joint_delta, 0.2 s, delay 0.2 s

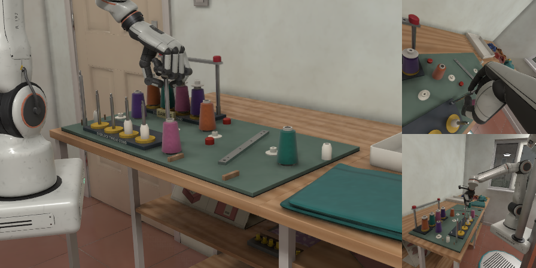R joints -56 -1 116 -62 76 75, 421 315 168, -2 -1 -100, 92 -39 -1, 4, tips 24 48 155, 25 85 156, 9 62 105, -14 57 92, -30 56 83. Torso joints 424. Base. Camera 281 -1173 466, 15 95 -28, 99 -17 -3

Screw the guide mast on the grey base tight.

R586396604674177188500t500500499i500500500m500500501r500500501l500500501 B500500500
